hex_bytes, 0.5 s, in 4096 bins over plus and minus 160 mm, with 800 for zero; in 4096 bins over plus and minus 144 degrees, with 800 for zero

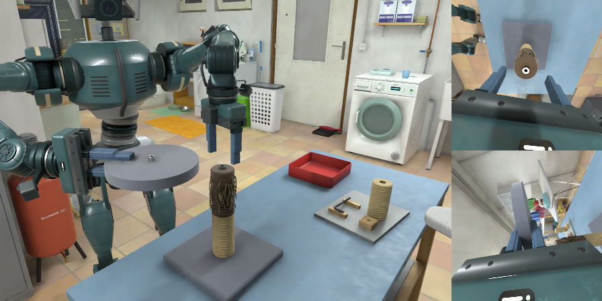R -175 230 534, 99 0 -14, 0 100 0, 18. L -9 283 717, 0 100 0, 60 0 -80, 80. Base. Camera 587, 0 36 93, 100 1 0

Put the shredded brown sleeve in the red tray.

800800800800800800FF77E77DEA51807801800535800800800
